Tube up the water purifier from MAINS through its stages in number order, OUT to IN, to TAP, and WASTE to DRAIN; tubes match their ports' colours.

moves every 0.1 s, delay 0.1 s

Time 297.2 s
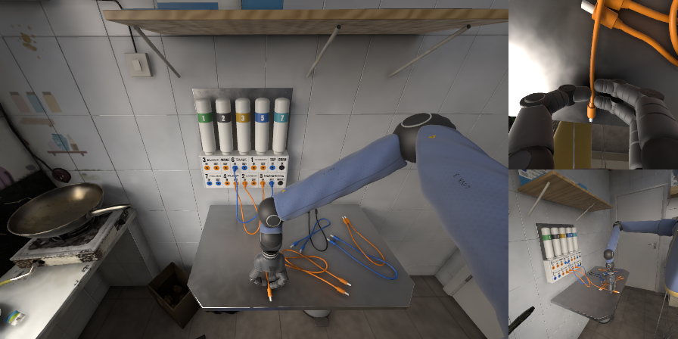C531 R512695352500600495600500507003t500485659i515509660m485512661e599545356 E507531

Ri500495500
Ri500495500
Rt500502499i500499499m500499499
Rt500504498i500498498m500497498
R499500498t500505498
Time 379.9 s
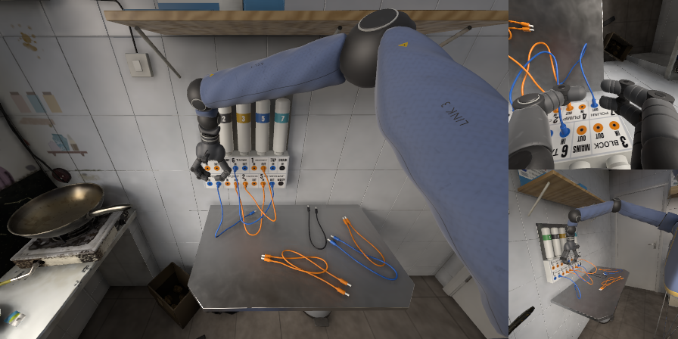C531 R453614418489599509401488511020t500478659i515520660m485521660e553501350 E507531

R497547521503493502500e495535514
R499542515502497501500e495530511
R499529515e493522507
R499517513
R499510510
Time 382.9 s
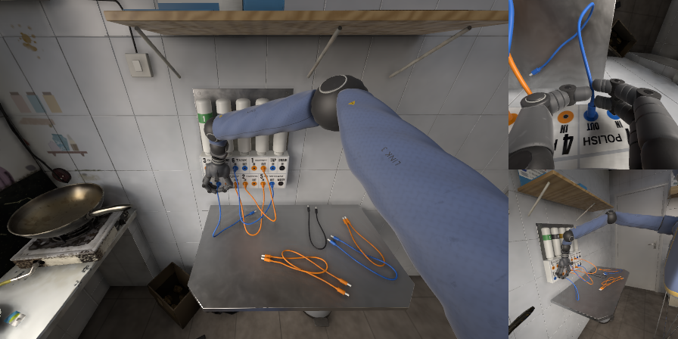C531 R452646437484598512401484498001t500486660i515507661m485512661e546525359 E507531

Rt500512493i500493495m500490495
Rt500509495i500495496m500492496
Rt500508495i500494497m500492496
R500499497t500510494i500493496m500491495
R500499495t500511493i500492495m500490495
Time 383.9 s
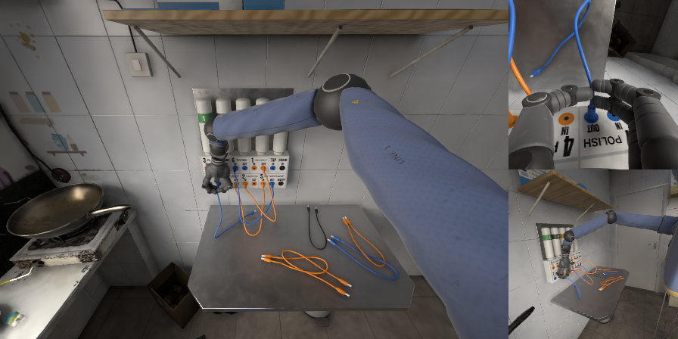C531 R452646435484598512401484498000t500489659i515507660m485509660e547525358 E507531

R499498484500499500500e503499500
R500498487e503499500
R500499491t500513491i500489494m500491495e502500500
hold
hold
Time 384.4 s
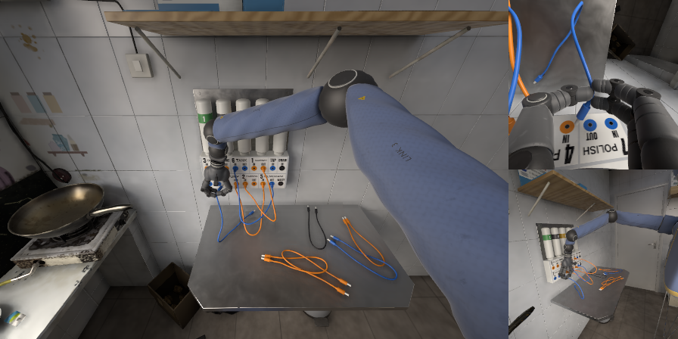C531 R452646430484598512401484497000t500489659i515507660m485507659e550523358 E507531

R499499499t500514491i500488494
hold
Ri500488493m500490494
Rt500515490
Ri500487493
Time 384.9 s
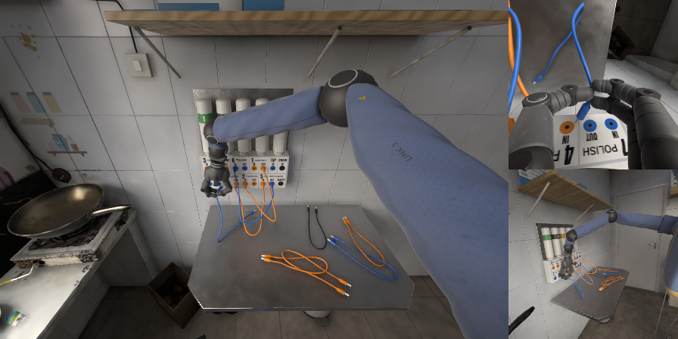C531 R452646430484598511401484497000t500489659i515507660m485507659e550523358 E507531

R499499499
hold
hold
Rt500512492i500490494m500492495
Rt500510494i500491496m500494497
Rt500508495i500493497m500495498
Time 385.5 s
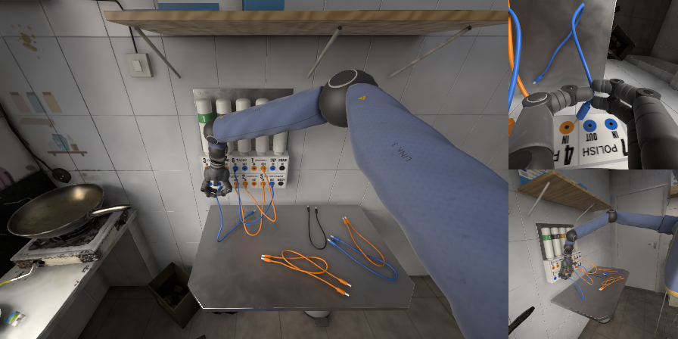C531 R452646430484598511401484497000t500489659i515507660m485507659e550523358 E507531

Rt500507496m500496498
Ri500494497
Rt500506496m500497498
Ri500495497
Ri500495498
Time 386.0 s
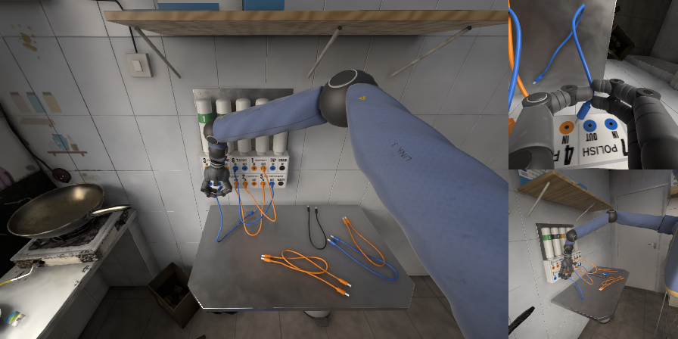C531 R452646430484598511401484497000t500488659i515507660m485507660e550523358 E507531

Rt500505497m500497499
R499492490
R499483477
R500474463
R501468453e519475492
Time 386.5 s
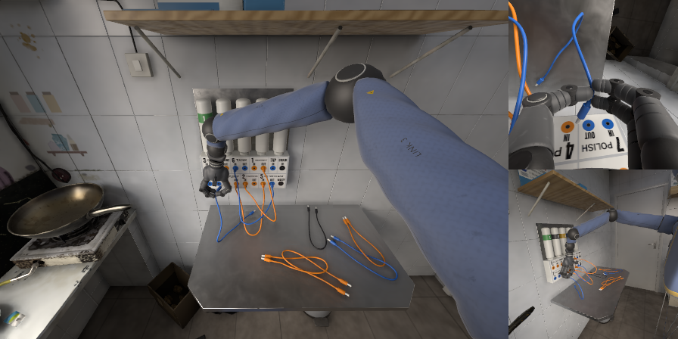C531 R452641421484598512401484497000t500488660i515507661m485507660e555518356 E507531

R501464448e518472490
R499463447499500499500e515472489
R500463448498500498500e511473488
R500462448497500497500e507472487
R501460451497500497500e505471486
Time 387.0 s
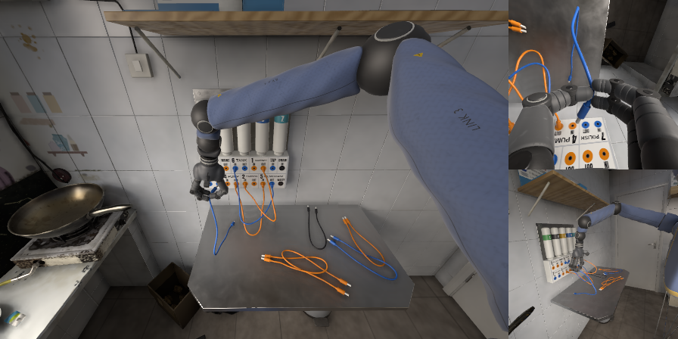C531 R452623397485598512401485498000t500488660i515507661m485507660e562504352 E507531

R502457453499500496500e504468484
R505456454502501496500e504466481
R507454456504501496500e504463477
R508452458506500496500e504460473
R508452458508500496500e502459471
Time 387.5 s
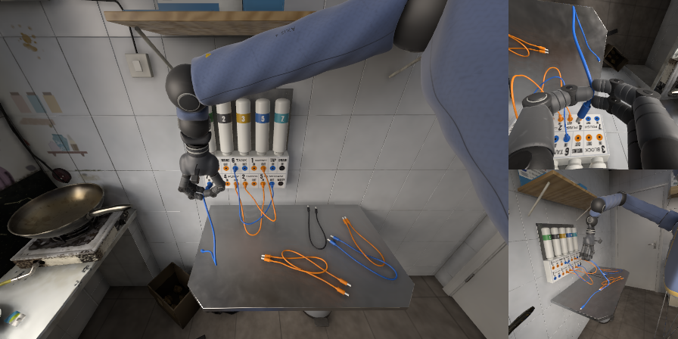C531 R455600373490598516400491498000t500488660i515507661m485507660e566485341 E507531

R508453458508501496500e501460469
R510454458507501496500e502461467
R515459455505501496500
R522466453503502496500
R526476454e515467463
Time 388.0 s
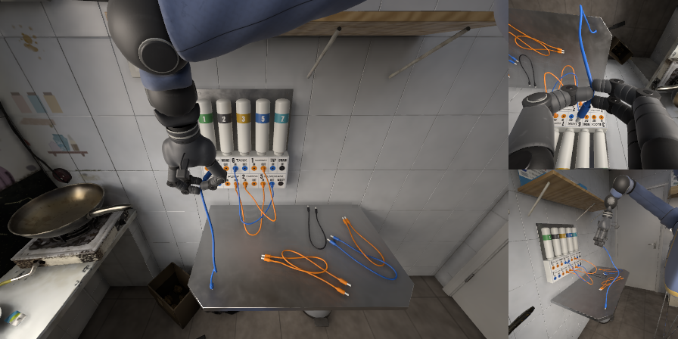C531 R462576351496595530400496498000t500488660i515507661m485507660e569464325 E507531

R528486459499501497500e518469462
R525493466e518482475
R517497476e516494489
R509498487
hold
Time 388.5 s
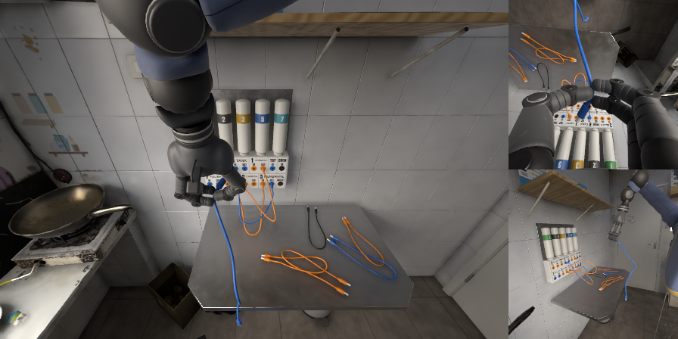C531 R475571334499595530400499499000t500488660i515507661m485507660e577452310 E507531

hold
R498499499499500499500
hold
hold
hold
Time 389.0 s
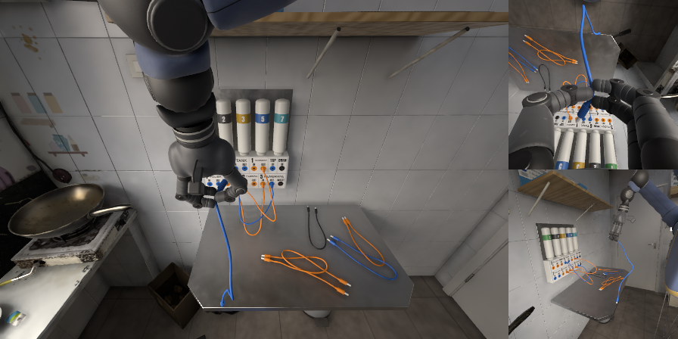C531 R475571333500596529400500500000t500488660i515507661m485507660e578452309 E507531

hold
hold
hold
hold
hold
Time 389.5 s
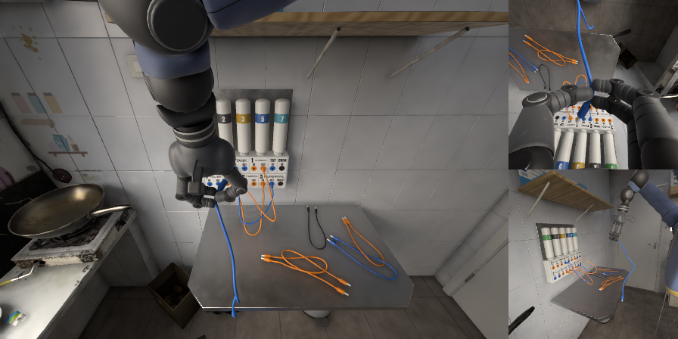C531 R475571333500596529400500500000t500488660i515507661m485507660e578452309 E507531

hold
hold
hold
hold
hold
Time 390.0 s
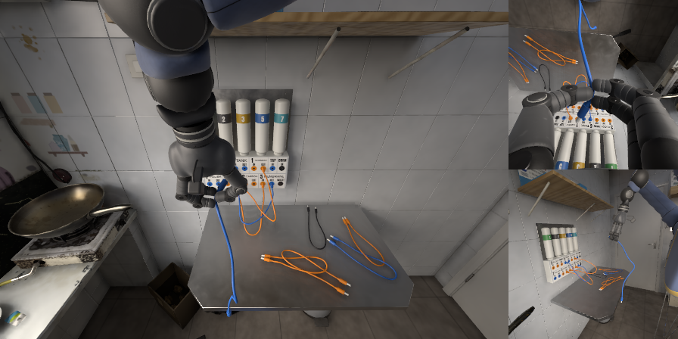C531 R475571333500596529400500500000t500488660i515507661m485507660e578452309 E507531

hold
hold
hold
hold
hold
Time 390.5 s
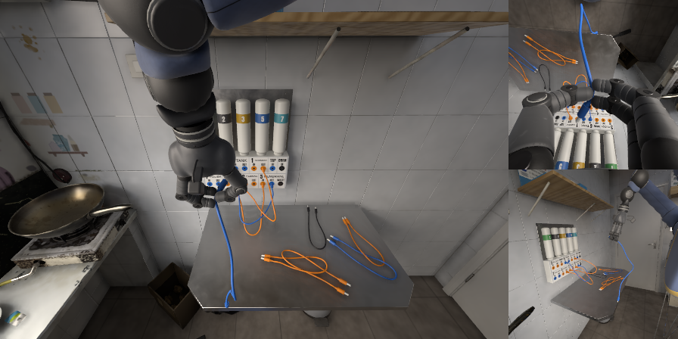C531 R475571333500596529400500500000t500488660i515507661m485507660e578452309 E507531

hold
hold
hold
hold
hold
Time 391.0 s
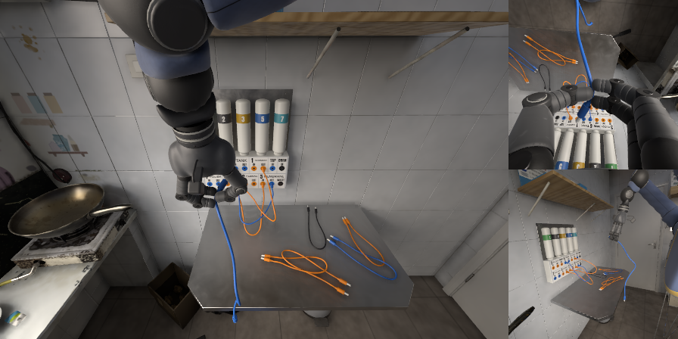C531 R475571333500596529400500500000t500488660i515507661m485507660e578452309 E507531

hold
hold
hold
hold
hold
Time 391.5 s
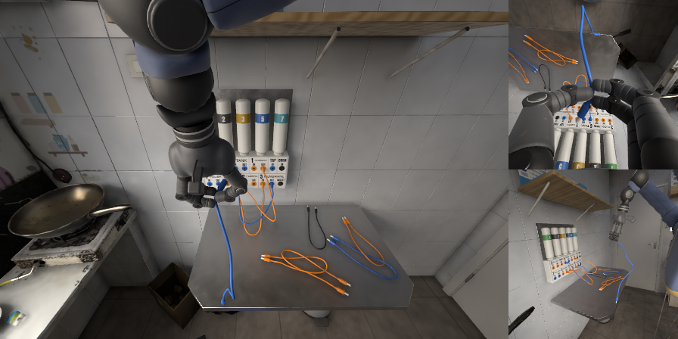C531 R475571333500596529400500500000t500488660i515507661m485507660e578452309 E507531

hold
hold
hold
hold
hold
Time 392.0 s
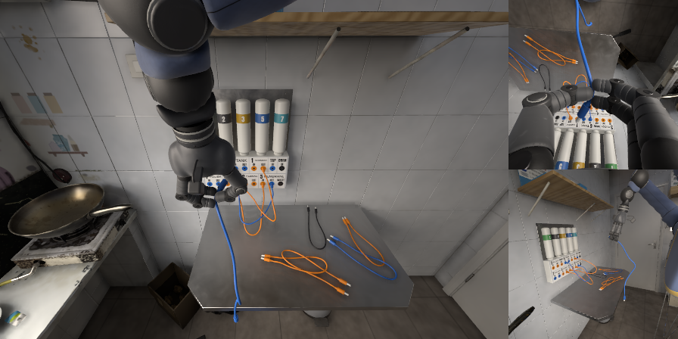C531 R475571333500596529400500500000t500488660i515507661m485507660e578452309 E507531

hold
hold
hold
hold
hold
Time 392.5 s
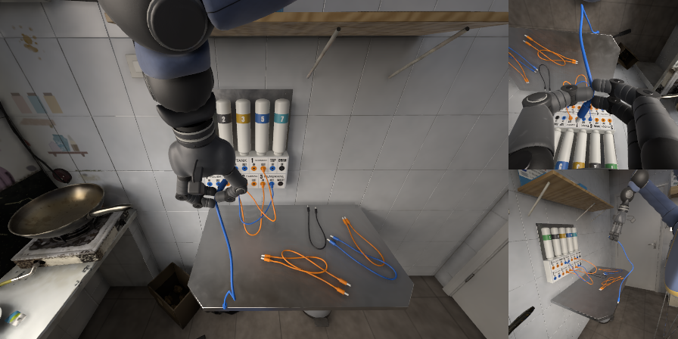C531 R475571333500596529400500500000t500488660i515507661m485507660e578452309 E507531

hold
hold
hold
hold
hold
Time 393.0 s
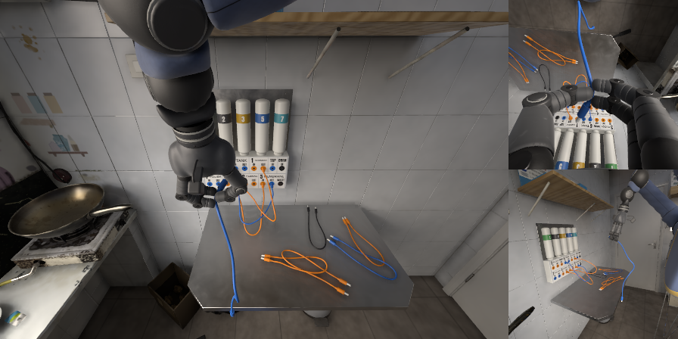C531 R475571333500596529400500500000t500488660i515507661m485507660e578452309 E507531

hold
hold
hold
hold
hold
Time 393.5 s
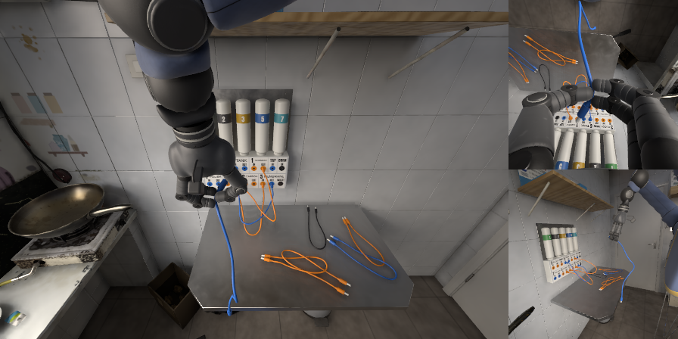C531 R475571333500596529400500500000t500488660i515507661m485507660e578452309 E507531

hold
hold
hold
hold
hold
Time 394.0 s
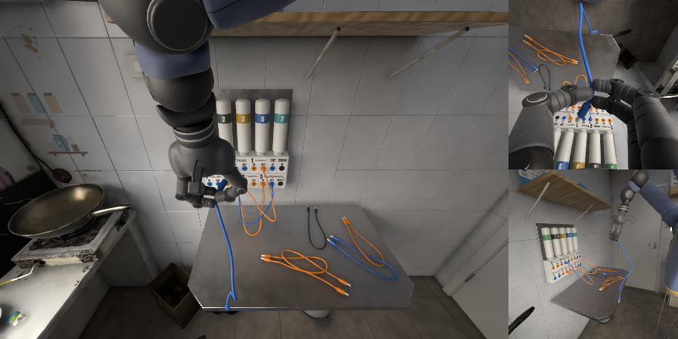C531 R475571333500596529400500500000t500488660i515507661m485507660e578452309 E507531

hold
hold
hold
hold
hold
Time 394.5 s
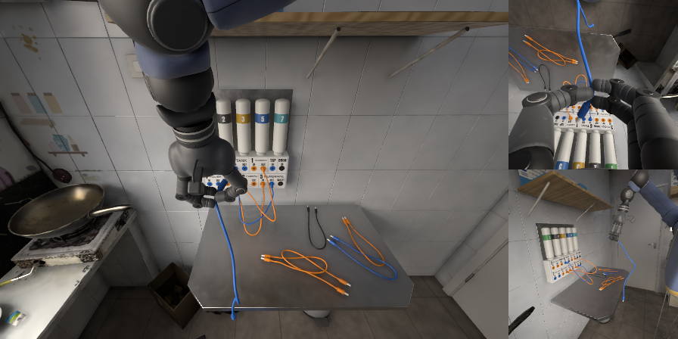C531 R475571333500596529400500500000t500488660i515507661m485507660e578452309 E507531

hold
hold
hold
hold
hold
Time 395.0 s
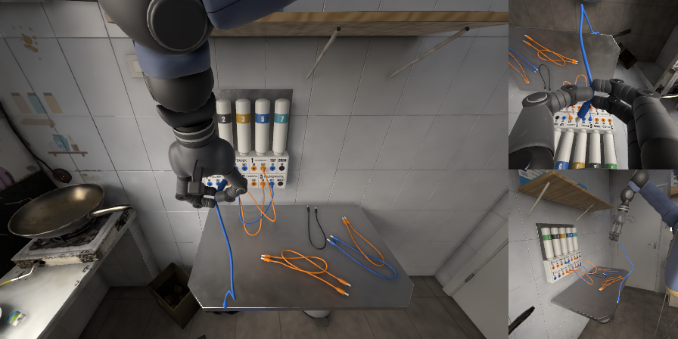C531 R475571333500596529400500500000t500488660i515507661m485507660e578452309 E507531

hold
hold
hold
hold
hold
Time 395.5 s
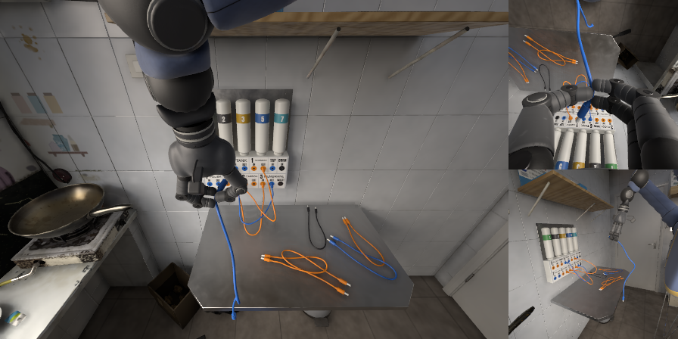C531 R475571333500596529400500500000t500488660i515507661m485507660e578452309 E507531

hold
hold
hold
hold
hold
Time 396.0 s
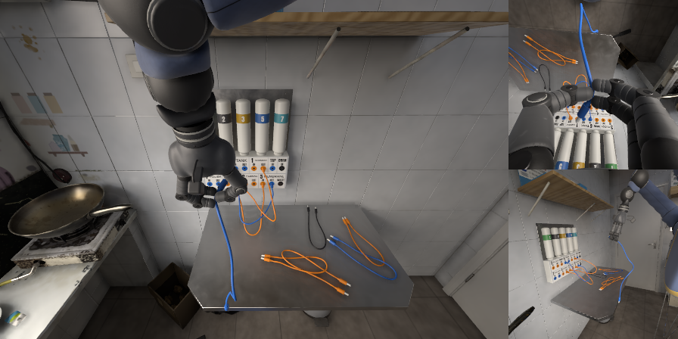C531 R475571333500596529400500500000t500488660i515507661m485507660e578452309 E507531

hold
hold
hold
R500503483
R501509469
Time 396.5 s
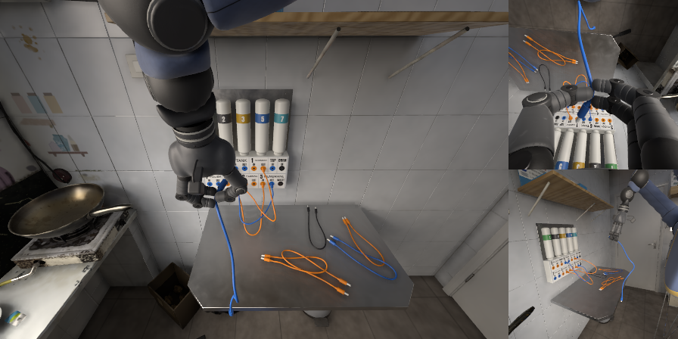C531 R475571333500596529400500500000t500488660i515507661m485507660e578452309 E507531

R501524470e492505507
R499540480500499500500e486513519
R497550494499497500500e484522529
R495550506498496501500e487528534
R492544519497495501500e494532535
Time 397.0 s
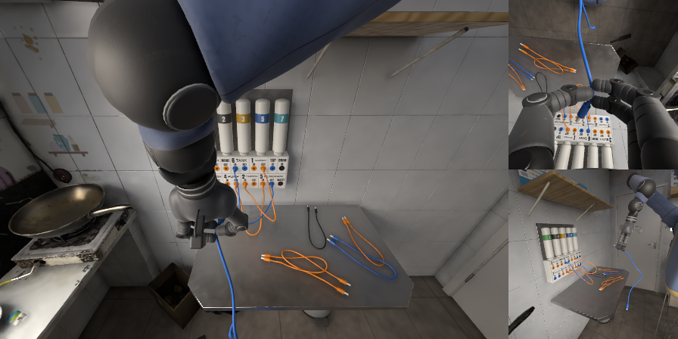C531 R475589323499596529400500497000t500488660i515507661m485507660e572456316 E507531

R489537529498494502500e499533533
R488528537498493502500i500495497e505531528
R486521543498493501500
R485517547499494501500
R485516548499494501500e505526520
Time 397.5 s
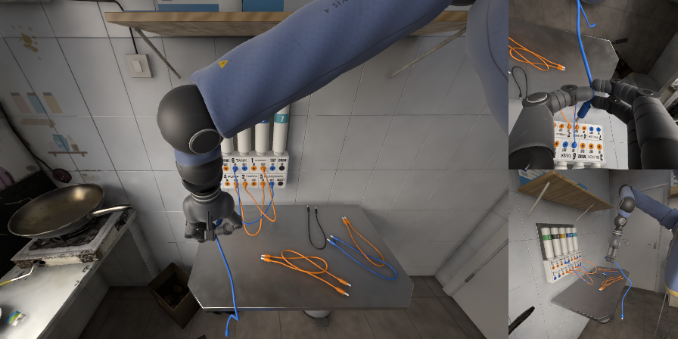C531 R469607342494597524401497486000t500488660i515507661m485507660e570472331 E507531

R486516549499493501500e504525518
R487516549499493502500e503524516
R488516549499494502500
R490516549499494501500
R492516549499494501500e499523515
